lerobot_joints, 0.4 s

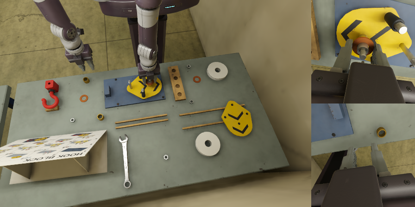R joints 35 18 52 109 4 2 -39, 266 -332 147, 0 1 -100, 0 -100 -1, 32. L joints -41 64 4 106 2 5 40, 338 -51 73, 0 0 -100, 3 -100 0, 42. Torso joints 894. Base. Camera 788 -87 816, -39 6 -92, 15 99 0
{"right_j1.pos": 34.8, "right_j2.pos": 17.7, "right_j3.pos": 52.1, "right_j4.pos": 108.7, "right_j5.pos": 3.5, "right_j6.pos": 1.8, "right_j7.pos": -38.6, "right_grip.pos": 34, "left_j1.pos": -40.7, "left_j2.pos": 64.1, "left_j3.pos": 4.3, "left_j4.pos": 105.9, "left_j5.pos": 1.8, "left_j6.pos": 5.3, "left_j7.pos": 40.4, "left_grip.pos": 45, "t1.pos": 894.3, "forward.pos": 0.0, "left.pos": 0.0, "turn_left.pos": 0.0}

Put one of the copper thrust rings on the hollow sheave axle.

{"right_j1.pos": 34.8, "right_j2.pos": 17.6, "right_j3.pos": 52.2, "right_j4.pos": 108.8, "right_j5.pos": 3.6, "right_j6.pos": 1.8, "right_j7.pos": -38.6, "right_grip.pos": 34, "left_j1.pos": -40.8, "left_j2.pos": 69.2, "left_j3.pos": 5.3, "left_j4.pos": 101.6, "left_j5.pos": 2.9, "left_j6.pos": 3.6, "left_j7.pos": 39.3, "left_grip.pos": 35, "t1.pos": 894.4, "forward.pos": 0.0, "left.pos": 0.0, "turn_left.pos": 0.0}
